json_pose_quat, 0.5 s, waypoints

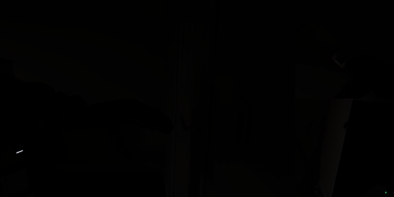R 441 145 1160, 47 44 -77, 56 52 64, 83, tips 16 -2 113, 25 100 110, 6 102 114, -12 100 111, -29 97 91. Camera 819 -239 1404, -67 69 -29, 72 70 0
{"arm": {"position": [0.441, 0.145, 1.160], "rotation": [0.137, 0.377, 0.861, 0.313], "gripper": 0.083, "thumb": [0.016, -0.002, 0.113], "index": [0.025, 0.100, 0.110], "middle": [0.006, 0.102, 0.114], "ring": [-0.012, 0.100, 0.111], "little": [-0.029, 0.097, 0.091]}}

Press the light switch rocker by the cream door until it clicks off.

{"done": true}
